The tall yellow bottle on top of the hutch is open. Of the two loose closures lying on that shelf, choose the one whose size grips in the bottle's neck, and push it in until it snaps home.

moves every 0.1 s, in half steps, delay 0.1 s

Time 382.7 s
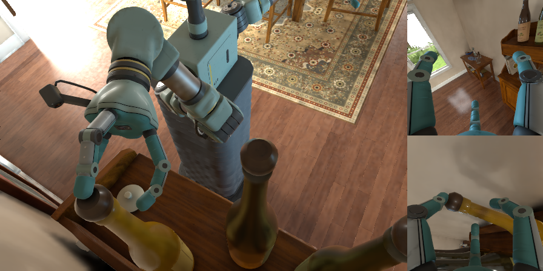C558 R462580280494517402501598517085t500437647i538522647m462522647e491634343 L592622443550510414416479449142t500582647i571459647m429459647e587662538

R495484487t500531498
R496476493t500531497m498501500
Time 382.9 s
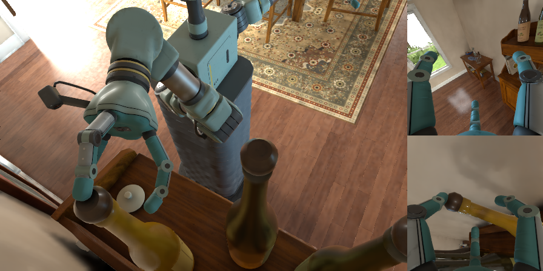C558 R462579279494518402501598518093t500439646i544525646m456525646e490633343 L592622442550510414416479449142t500582647i571459647m429459647e587662538

R495474497t500528496
R496474499
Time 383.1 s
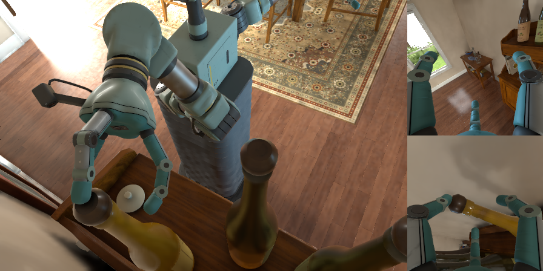C558 R462576278494519402501598519087t500450647i545526646m455526646e488629345 L592622441550510414416479449142t500582647i571459647m429459647e587662539

R495478497
R495480495t500511498
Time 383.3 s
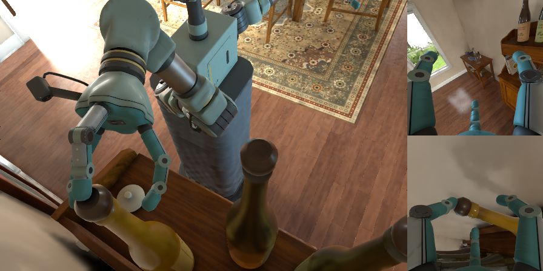C558 R462574279494520402501598520081t500460645i545526646m454526646e487627347 L592622442550510414416479449142t500582647i571459647m429459647e587662539

R495482495t500504500
R495484495t500498501
